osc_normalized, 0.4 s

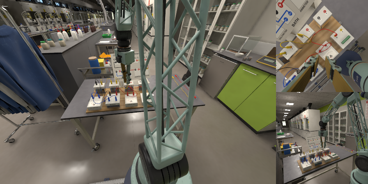R 491 -320 242, 2 -2 -100, -99 16 -3, 26. Base. Camera 31 141 645, 46 -62 -63, -80 -60 0

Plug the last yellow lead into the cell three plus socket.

[-0.408, -0.341, 0.006, 0.230, -0.015, 0.192, 0.71, 0.000, 0.000, 0.000]
